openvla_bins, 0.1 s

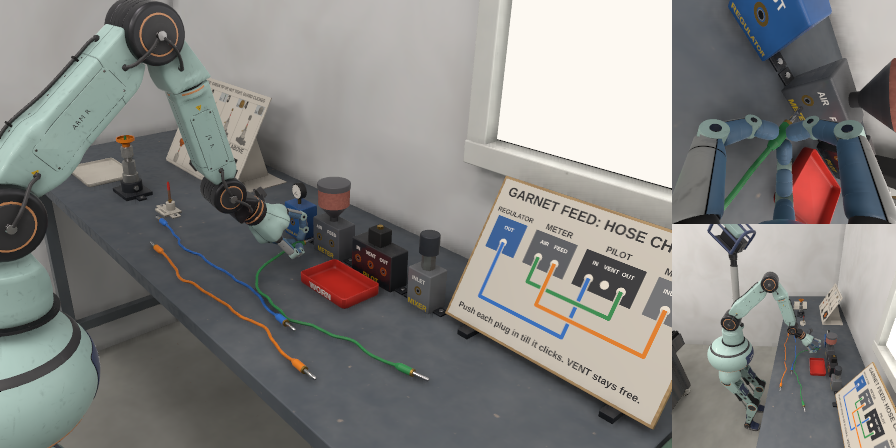R -82 44 1443, 57 44 69, 80 -13 -58, 11, tips 0 -15 132, 10 6 132, -12 7 132. Base. Camera 1533, 0 -91 -42

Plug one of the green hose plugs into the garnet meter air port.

131 127 129 129 128 127 0 128 128 128 128 128 128 128 128 128 128 128 128
